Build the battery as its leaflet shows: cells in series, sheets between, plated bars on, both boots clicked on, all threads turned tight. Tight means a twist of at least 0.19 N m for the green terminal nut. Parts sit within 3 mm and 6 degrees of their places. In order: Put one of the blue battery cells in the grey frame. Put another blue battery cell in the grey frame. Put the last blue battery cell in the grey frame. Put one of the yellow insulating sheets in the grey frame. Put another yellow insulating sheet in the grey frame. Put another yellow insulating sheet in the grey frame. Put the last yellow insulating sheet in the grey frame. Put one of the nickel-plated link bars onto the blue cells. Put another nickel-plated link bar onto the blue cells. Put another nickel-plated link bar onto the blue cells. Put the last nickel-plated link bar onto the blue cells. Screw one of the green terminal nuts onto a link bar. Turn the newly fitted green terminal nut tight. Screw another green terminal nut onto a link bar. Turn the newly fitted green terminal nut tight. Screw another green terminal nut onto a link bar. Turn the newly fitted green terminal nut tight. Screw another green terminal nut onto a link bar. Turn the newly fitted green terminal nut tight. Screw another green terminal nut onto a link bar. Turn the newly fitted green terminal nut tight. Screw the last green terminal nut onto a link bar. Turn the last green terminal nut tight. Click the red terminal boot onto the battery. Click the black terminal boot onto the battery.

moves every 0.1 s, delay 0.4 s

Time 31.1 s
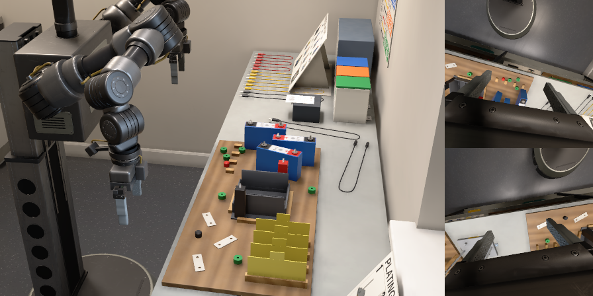C528 R449686527500600500511500599110e462597585 L463671700500600500511500599110e463586761

hold
R500497500 L500497500
R500490500e500491500 L500490500e500491500
R500481500e500482500 L500481500e500482500
R500474500e499475500 L500474500e499475500
R499473500e499474501 L499473500e498475501
R499474500e499475501 L499475500e498476501
R500477500e500477500 L500478500e500478500
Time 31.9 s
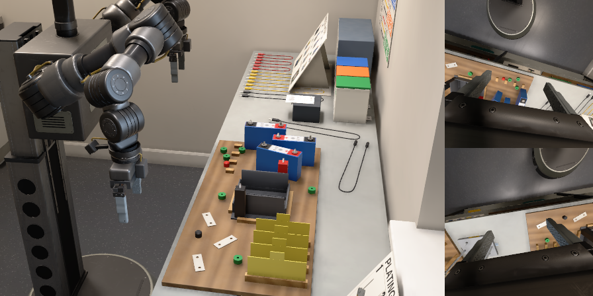C528 R449683527500600500511500599110e462596585 L463668700500600500511500599110e463585761

R500483500e502481499 L500483501e503480499
R500491500e503488498 Le504487499
R500498500 L500497500
hold
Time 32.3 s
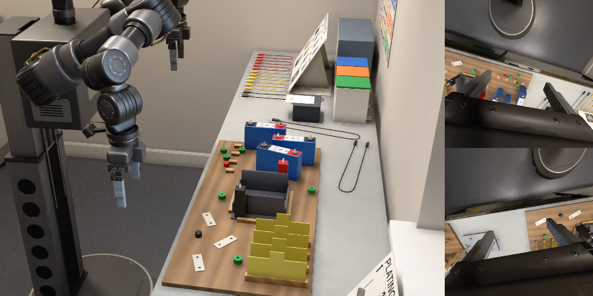C528 R448673527500600500511500599110e462586585 L463658700500600500511500599110e462575761

hold
hold
hold
R489499499500498506500
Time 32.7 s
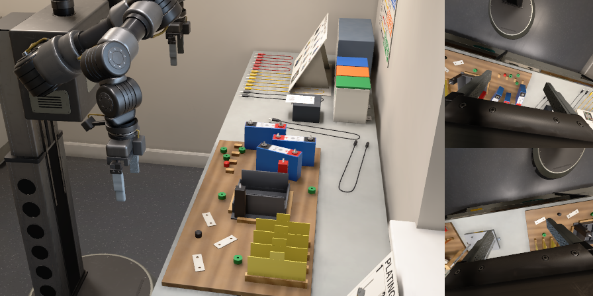C528 R449670527500600500511500599110e463581585 L463655700500600500511500599110e464570761

R477499497500495513500 L500500500
R462497496500491522500
R451491496500489530500
R443480499502488538500
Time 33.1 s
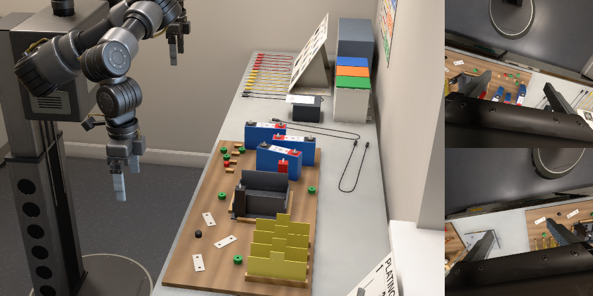C528 R448670527500600500511500599110e463581585 L463655700500600500511500599110e463570761

R440468502504487545500
R445455506506489548500
R456447510507492548500
R469440515507497547500
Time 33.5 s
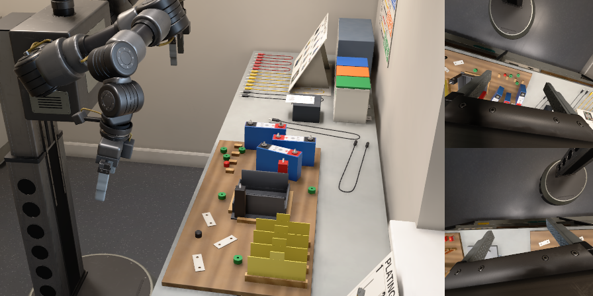C528 R433668526469595498498502600110e467588587 L463655700500600500511500599110e463570761

R479437519506501545500
R491435524503505542500
R500436529500509540500
R508439533496513536500
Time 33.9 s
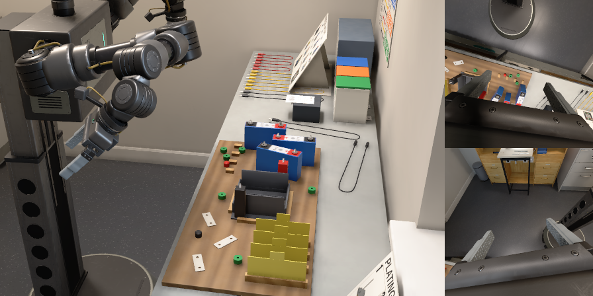C528 R413651528421561496487489599110e475608597 L463655700500600500511500599110e463570761

R514443536491515533500
R518449538486517529500
R521454541480517526500
R523460544474517524500
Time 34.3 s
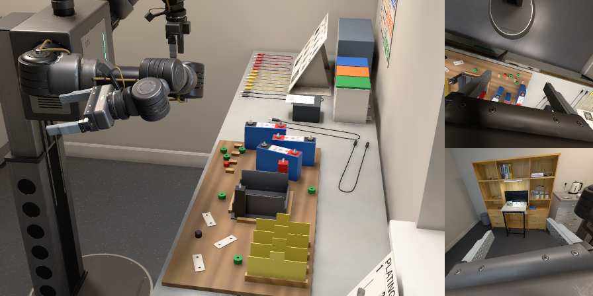C528 R410626537401511504502484599110e477636604 L463655700500600500511500599110e463570761

R525468545469516522500
R527477546465514521500
R528485545463512521500
R528494543462509523500
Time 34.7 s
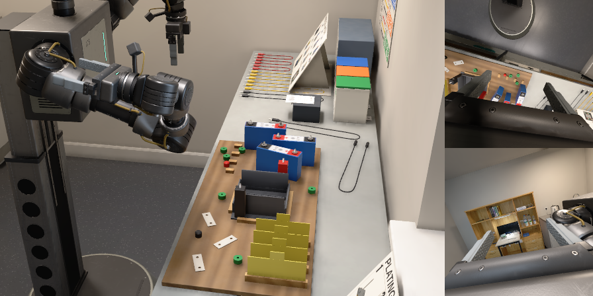C528 R417607552406480526525509596110e469668593 L463655700500600500511500599110e463570761

R529502541461508525500
R529511536462507527500
R530517532464507529500
R531525526468508531500
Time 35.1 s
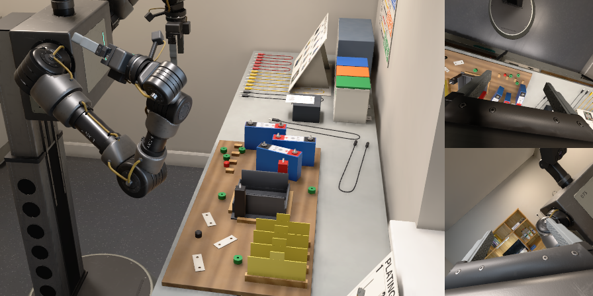C528 R427598570418475552531557576110e451682561 L463655700500600500511500599110e463570761

R531531521470510532500
R531538514474513531500
R531542510476515530500
R531547505480516528500
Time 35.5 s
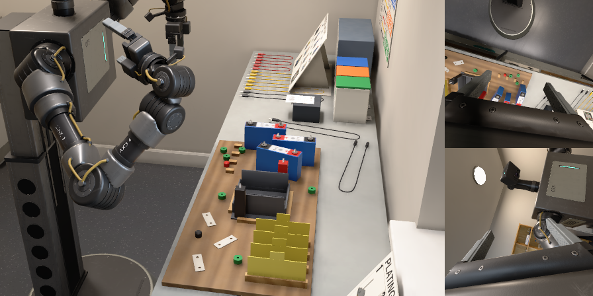C528 R438603583431479569508593536110e430673531 L463655700500600500511500599110e463570761

R532552503482517526500
R532556503484518522500
R533560505484517519500
R532562509484515515500
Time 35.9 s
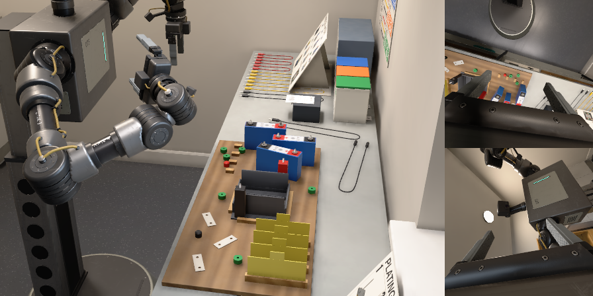C528 R450617589451481585471596505110e411655514 L463655700500600500511500599110e463570761

R531563513484512512500
R530564520482509509500
R529564525480506505500
R528564529477502501500e545494514
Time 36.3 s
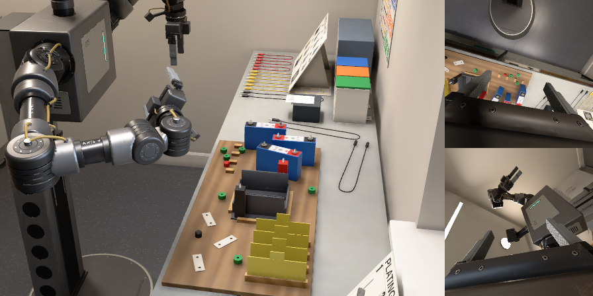C528 R462639591475488596445584496110e403644509 L463655700500600500511500599110e463570761

R527563532474499498500
R526560531471495494500
R526556528467491491500
R527551520463487487500
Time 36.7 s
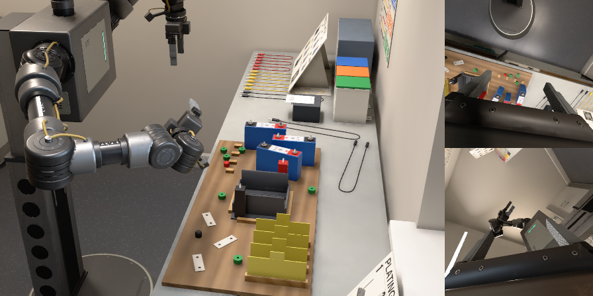C528 R473664599486509599436575484110e412644512 L463655700500600500511500599110e463570761

R530544510459484483500
R535533495456482480500
R541519482454480478500e552442560
R543503472456481478500
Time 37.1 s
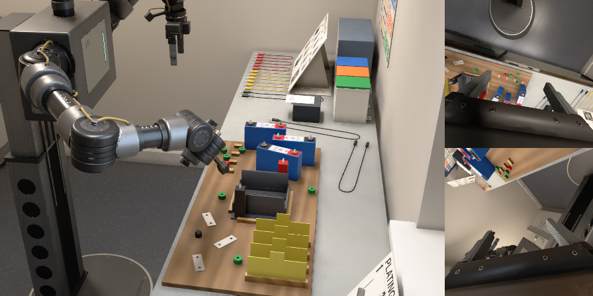C528 R483687610480547586446568451110e434640522 L463655700500600500511500599110e463570761

R541490469460483480500
R534483472468487484500
R525482478477491489500e510462536
R514489487487495494500e504474522
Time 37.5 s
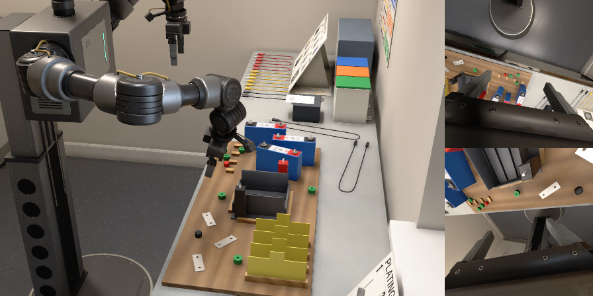C528 R497698608483589541478538410110e456623542 L463655700500600500511500599110e463570761

R506495495
R501500500499500499500
hold
hold
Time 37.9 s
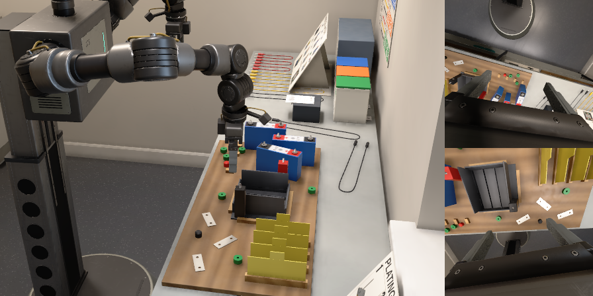C528 R510693597499600502498502400110e464606559 L463655700500600500511500599110e463570761

B500500495
B500500481
R499500499 B500500463
R499500497 B500500449
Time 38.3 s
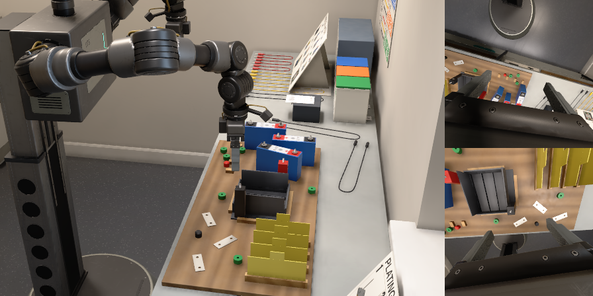C528 R510692597500600500499500400110e464602562 L463655700500600500511500599110e463570761

L500499496 B500500443
R499500498 B500500447
B500500461
R500499503 B500500481
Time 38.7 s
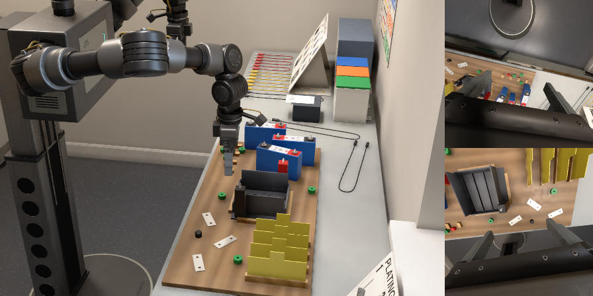C528 R505692588500600499492499400110e459602557 L465655694500600500518500598110e468570756

L500501504 B506500496
R502499504 B519500505
R503501501 L502501501 B534500507
B547500508
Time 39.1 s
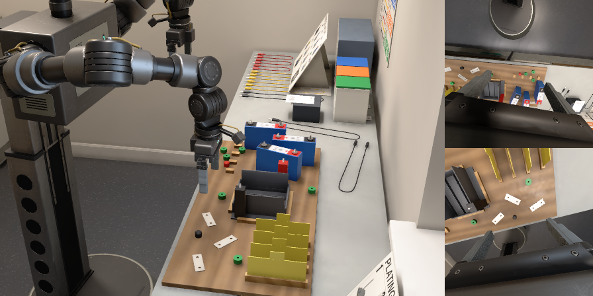C528 R492692569500600500478500402110e441602545 L468655679500600500531500595110e480570741

B556500509
B559501510
B555501510
B548500507
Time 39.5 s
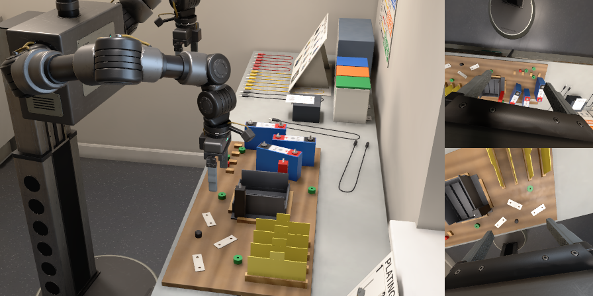C528 R502691569501600499479500402110e448602543 L476655679501600500530500595110e487570739

B537500504
B521500504
hold
hold
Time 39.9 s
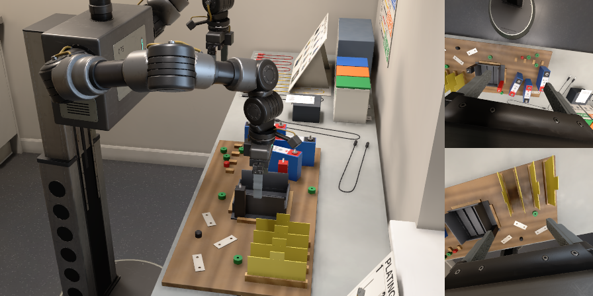C528 R529693565500600500482500402110e474602538 L500655674500600500527500596110e507570735

hold
hold
hold
hold
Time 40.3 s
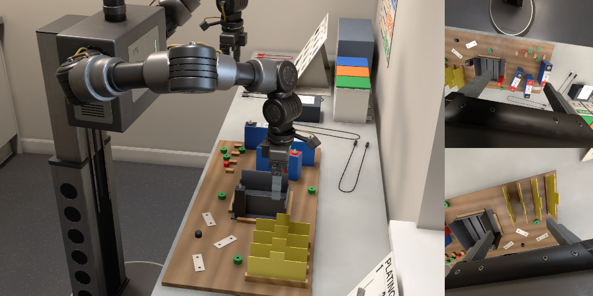C528 R537693563500600500483500402110e486602536 L507655672500600500527500596110e517570733

hold
hold
hold
hold
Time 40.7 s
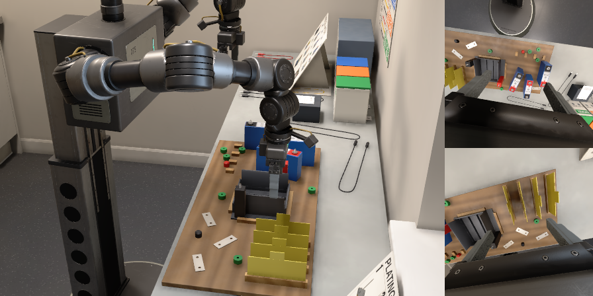C528 R537692564500600500483500402110e485602536 L507655673500600500527500596110e517570733

hold
L502502499500494500500
L504504499500487500500
L508508499500475500500
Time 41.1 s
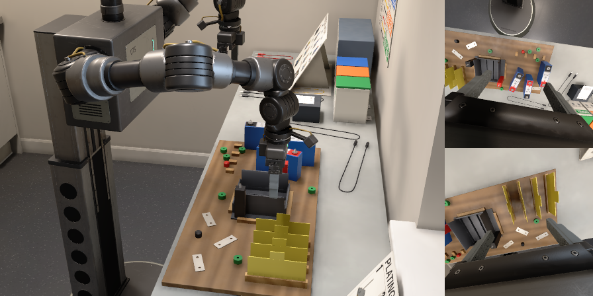C528 R536692564500600500483500402110e485602536 L506655673500600500527500596110e517570733

L513514498500464500500
L520521497500453500500e512514494
L526527496500447500500e515518493
L530531495500444500500e517522492
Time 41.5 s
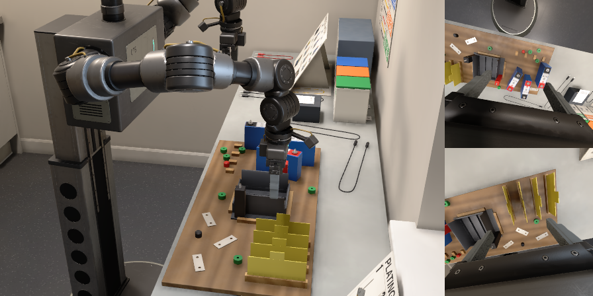C528 R536692564500600500483500402110e485602536 L507656672500600500516500599110e517570733

L531534495500444500500e519526492
L532536495500443499500e519529491
L533537495500443499500e517529491
L534540495500442499500
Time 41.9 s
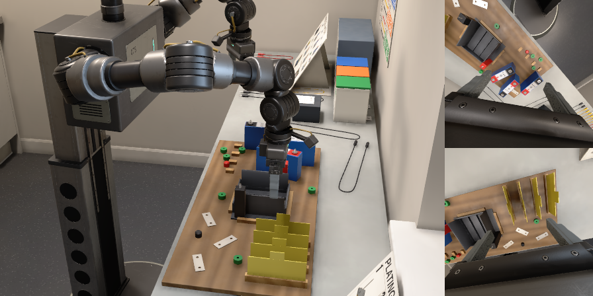C528 R536692564500600500483500402110e485602536 L515664671499600500455500589110e522576731

L534540495500443499500
L533541495500443499500
L532541495500444499500
L529543495500444499500
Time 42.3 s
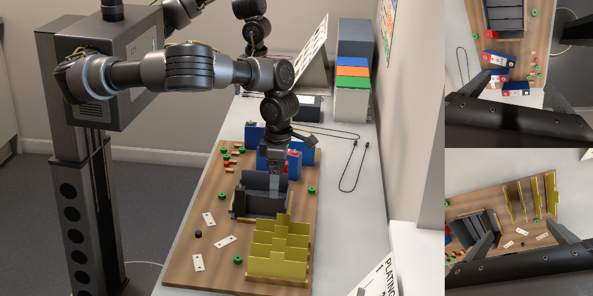C528 R536692564500600500483500402110e485602536 L528678669499600500406499533110e529586727

L526544495500445499500e511536491
L520540496500453499500e508531492
L515533497499462499460
L508524499499475499460
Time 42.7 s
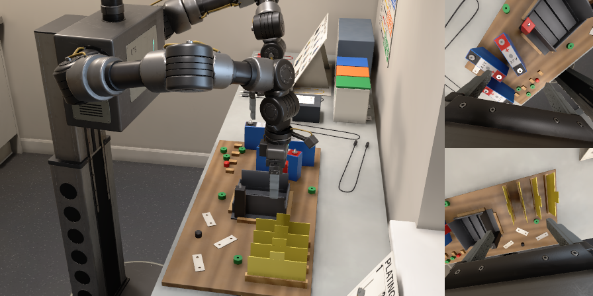C528 R536692564500600500483500402110e485602536 L541694668499600501409500459110e535600724

L504515499500486499460
L501507500500495499472
hold
hold
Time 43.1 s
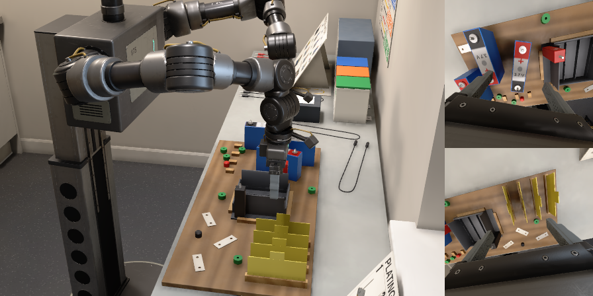C528 R537692564500600500483500402110e485602536 L548709666499600500448500414097e539613721

hold
hold
L499507499
L498515499500501501500
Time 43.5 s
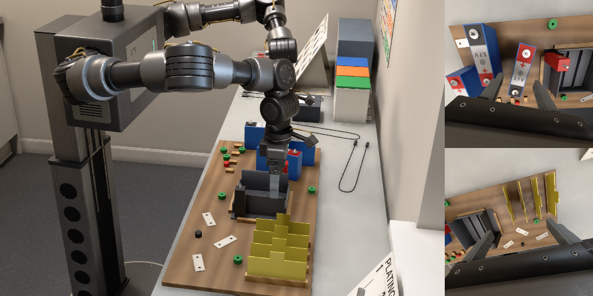C528 R536692564500600500483500402110e485602536 L548712666500600500455500411062e539616721

L496526499
L497531499500501500500
L497528499
L499517499
L499507500
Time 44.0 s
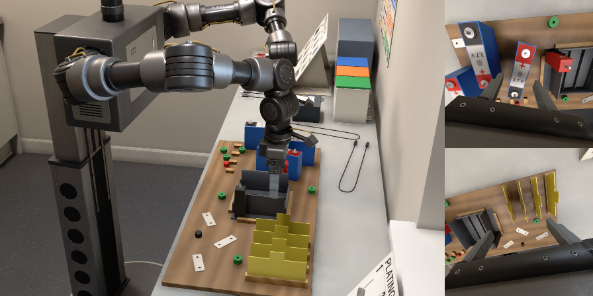C528 R536692564500600500483500402110e485602536 L548716666500600500454500411062e539618720

L500502500
hold
hold
hold
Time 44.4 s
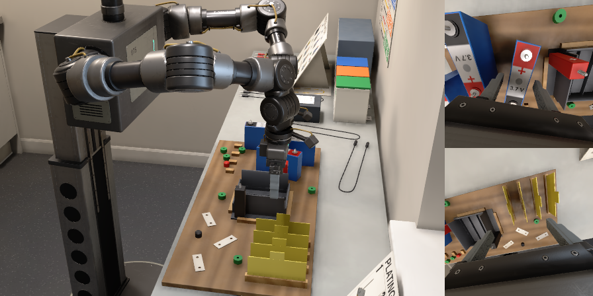C528 R537692564500600500483500402110e485602536 L547725666500600500454500411062e540625718

L500500500500500500460
L500500500500500500460
L500500500500500500460
L500500500500500500460
L499500500500500500460
hold
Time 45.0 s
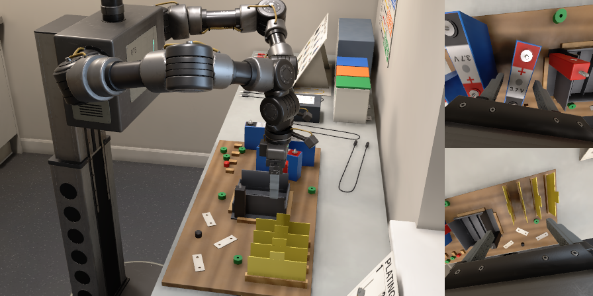C528 R536692564500600500483500402110e485602536 L547725666500600500454500411061e540626718

hold
hold
hold
hold
L499496500
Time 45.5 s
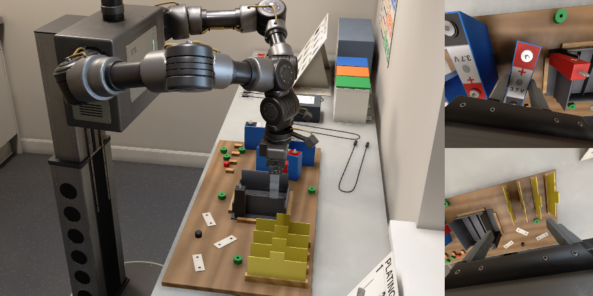C528 R537692564500600500483500402110e485602536 L547725666500600500454500411040e540626718

L499492500
L499482499
L499471498
L498458495499499499500
L496448492499497500500e496467501
L494443487500496500500e495463495
L491443480500495500500e492456485
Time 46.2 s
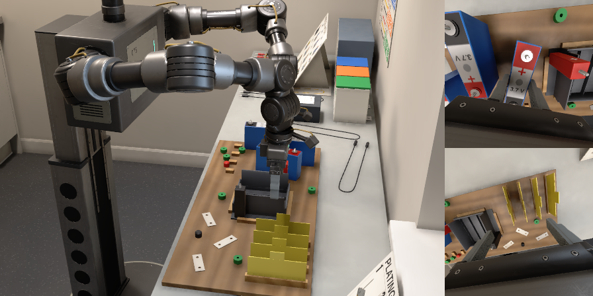C528 R537692564500600500483500402110e485602536 L547724666499600500454500411040e540625719

L487450472500493499500e490457476
L484457464500491499500e490464469
L481468457500490499500e491476462
L479479454500490500500e493489459
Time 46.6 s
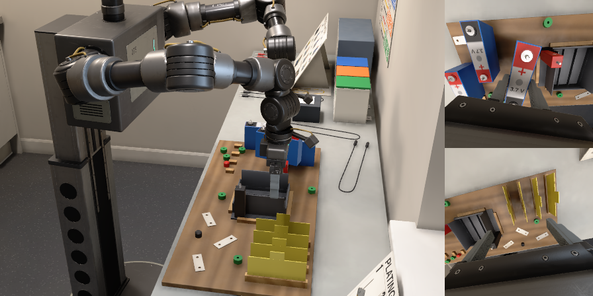C528 R537692564500600500483500402110e485602536 L546707663499600500457500410040e539614719

L480491456499490500500e494498461
L482499461499490500500e494502463
L486504471500492500500e495505470
L490505479500494500500e497507478
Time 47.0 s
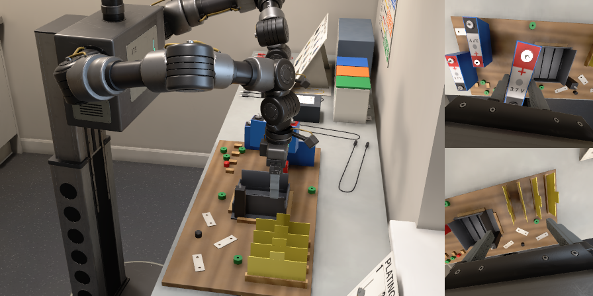C528 R537692564500600500483500402110e485602536 L541691651500600500467500406040e536601708

L494504488e498505487
L497502494499498500500e499503493
Le499499498
hold
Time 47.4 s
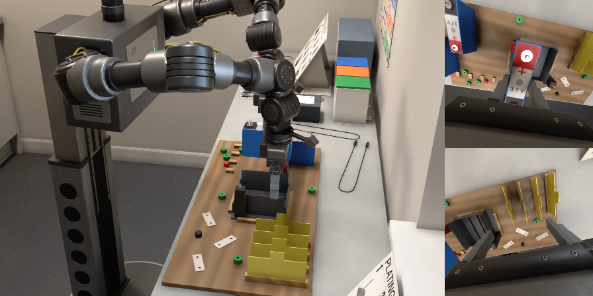C528 R537692563500600500483500402110e485602536 L535691635500600500479500402040e534602693

L499496501
hold
hold
hold
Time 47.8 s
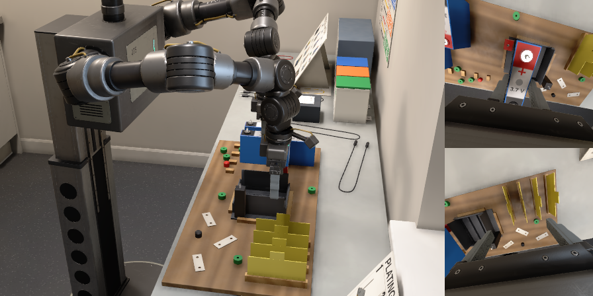C528 R537692564500600500483500402110e485602536 L533694632499600500483499401040e534604690

hold
L498495501
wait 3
L499498500
L499501500
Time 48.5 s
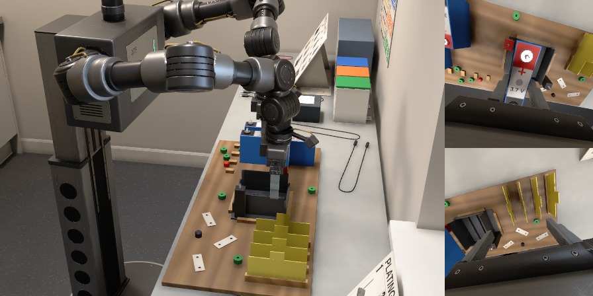C528 R537692564500600500483500402110e485602536 L533694632499600499483499401040e534604690

L499507501
L499511501
L499515501501500500500
L499517500
L499521500
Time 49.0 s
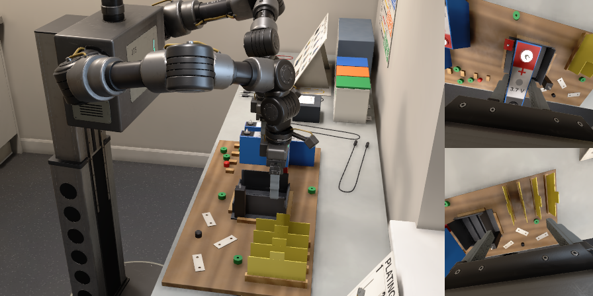C528 R537692564500600500483500402110e485602536 L533695632500600499483499401040e534604690

L499526501
L499529501
L499530501
L499527500e501519495
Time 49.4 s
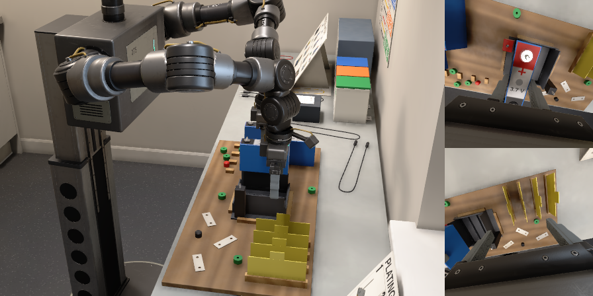C528 R537692564500600500483500402110e485602536 L533702632500600500483500401040e535609689

L499523500e500515495
L499516500e500508497
L498510501
L499504501
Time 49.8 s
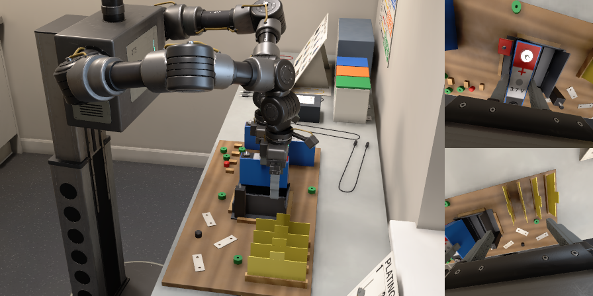C528 R537692564500600500483500402110e485602536 L533715632500600500483500401040e536618687

L499502501
hold
hold
L499496501
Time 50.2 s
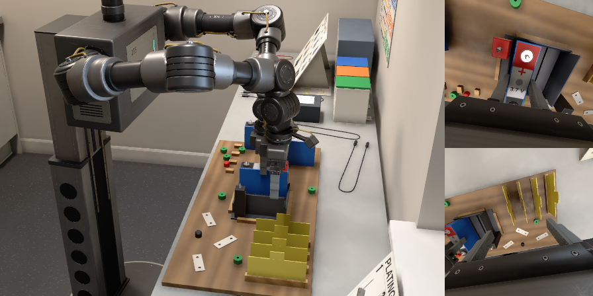C528 R537692563500600500483500402110e485602536 L533722632500600500483500402040e536623686

hold
hold
L499499501500500500512
hold
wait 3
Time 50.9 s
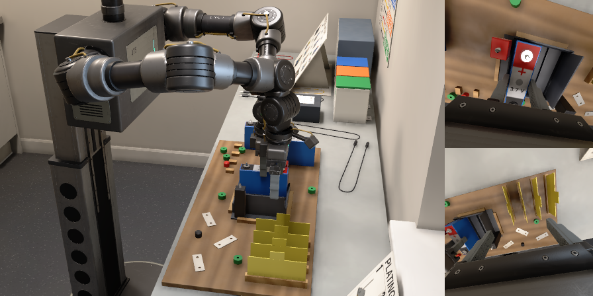C528 R537692563500600500483500402110e485602536 L533724632500600500483500402040e536624686

hold
hold
R499502494 L500496501
R499506486 L501491503500500499510
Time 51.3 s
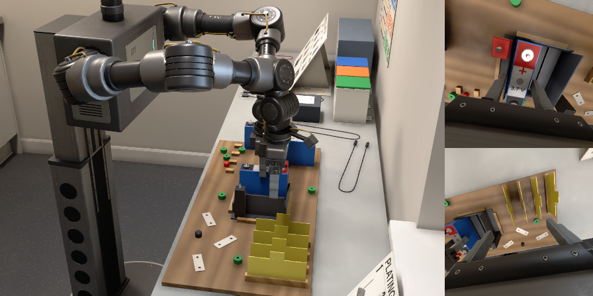C528 R536692564500600500483500402110e485602536 L533723632500600500483500402052e536624686

R498514473 L505483509
R498521461 L509476517
R498528449 L516471529
R498532444 L522470540
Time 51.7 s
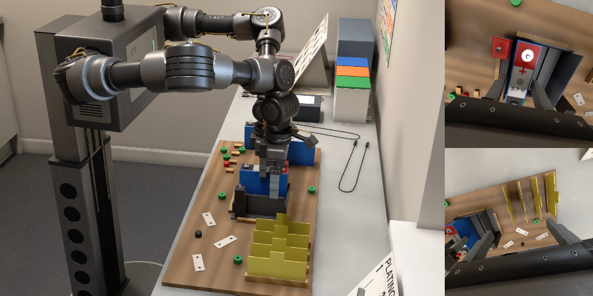C528 R536692563500600500483500402110e485603536 L533723632500600500483500402052e536624686

R497532449 L527474550
R497529458500500500460 L531479557
R498521473500500500460 L532486561e500486555
R500514485500500500460 L533491562
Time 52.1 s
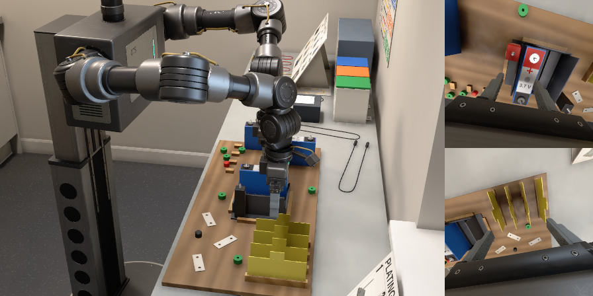C528 R536700549500600500483500402110e482608530 L536715639501600500483500402062e537618693

R500507494499500499460 L532499560501500500500
R500502498499500499460 L529507555
R500499500500500500461 L524513545
R500499500500500500500 L518515533
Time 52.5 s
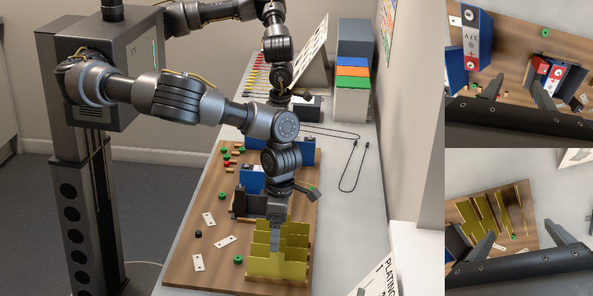C528 R535711532500600501483500402096e480616525 L547706659501600500483500402062e539611714

L511514519
L506511510
L502505503
L500502501
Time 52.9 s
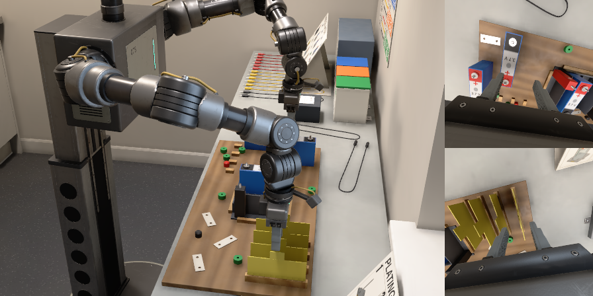C528 R535713531500600500483500401038e480617524 L558708681500600500483500402062e537612731

hold
hold
hold
hold
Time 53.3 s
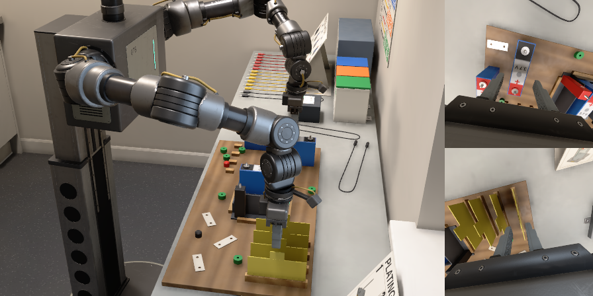C528 R535713531500600500483500401028e480617524 L561712686500600500483500402062e537615734

hold
L500500499
L501500499
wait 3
L500505500
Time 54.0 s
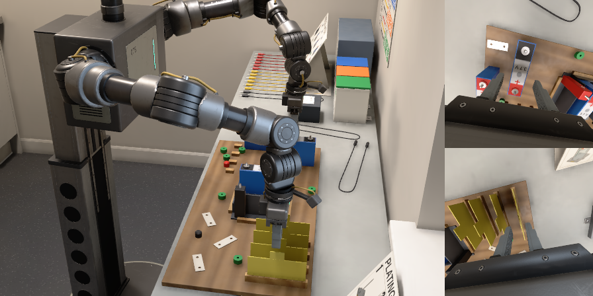C528 R535713531500600500483500401028e480617524 L561713686501600500483501402062e537615734

L500512500
L500521500
L501525500499499501500e503515494
L500522500
